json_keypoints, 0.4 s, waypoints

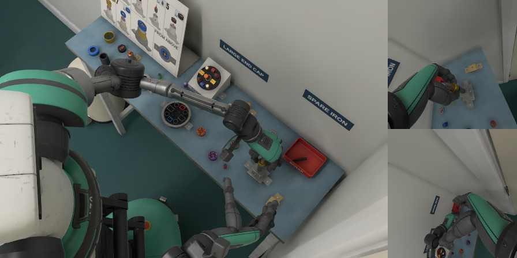R 435 -10 378, 34 92 -22, 80 -40 -44, 96, tips 15 -12 123, 21 106 124, 4 106 125, -13 107 122, -28 104 102. L 525 148 107, 0 2 -100, -84 54 1, 19, tips 16 -30 125, 23 -64 125, 6 -64 125, -10 -41 57, -22 -41 52. Base. Camera 320 -202 1166, 2 41 -91, 99 -11 -3
{"right": {"points": [394.6, -119.8, 404.6, 388.6, 13.3, 403.6, 481.8, -33.4, 352.7], "thumb": [14.9, -12.0, 123.1], "index": [21.1, 105.7, 124.2], "middle": [3.9, 106.3, 125.3], "ring": [-12.5, 106.7, 121.6], "little": [-28.1, 104.4, 102.2]}, "left": {"points": [525.4, 146.2, 227.4, 508.9, 158.9, 107.6, 541.6, 137.8, 107.2], "thumb": [16.2, -30.1, 124.5], "index": [23.4, -63.9, 125.1], "middle": [6.3, -64.2, 125.2], "ring": [-9.8, -40.7, 57.1], "little": [-21.6, -40.5, 52.0]}, "base": [0.0, 0.0, 0.000]}

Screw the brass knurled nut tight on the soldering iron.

{"right": {"points": [395.2, -120.1, 404.4, 389.2, 13.0, 403.5, 482.3, -33.6, 352.5]}, "left": {"points": [524.5, 148.3, 226.9, 524.7, 160.9, 106.9, 526.7, 137.1, 106.8], "thumb": [16.2, -42.6, 121.3], "index": [22.5, -59.5, 124.0], "middle": [6.3, -59.3, 123.5], "ring": [-9.7, -42.1, 55.8], "little": [-21.8, -42.0, 50.6]}}
